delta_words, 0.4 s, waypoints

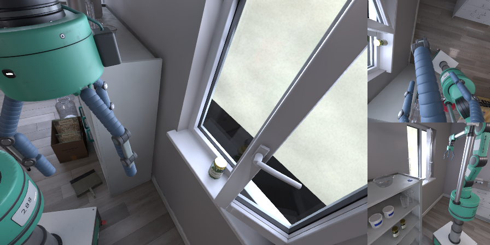R -96 263 179, 20 98 -4, -2 -3 -100, 128. Camera 1803, 12 68 73, 98 -18 0

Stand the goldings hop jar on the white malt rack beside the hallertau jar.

R right 86 down 115 away 67 tipaway 8 cw 16 tipright 18
